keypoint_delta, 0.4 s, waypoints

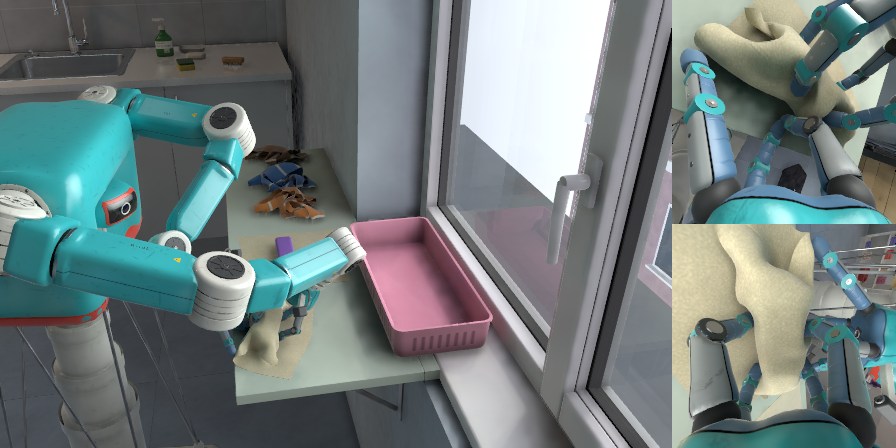R -141 734 993, -69 72 2, -48 -49 72, 62, tips 0 -45 122, 31 0 124, 0 30 124, -45 0 122. L -191 751 995, 61 79 -3, 79 -61 -4, 0, tips 0 4 123, 91 0 113, 0 -5 123, -93 0 111. Base. Camera 768, 0 47 88, 100 1 0

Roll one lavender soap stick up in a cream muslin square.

R500499499494493512509509490t500503500i498500499m500496499r502500500 L512500499500499500500499500t500478484i494500504m500530475r509500506 B500500500
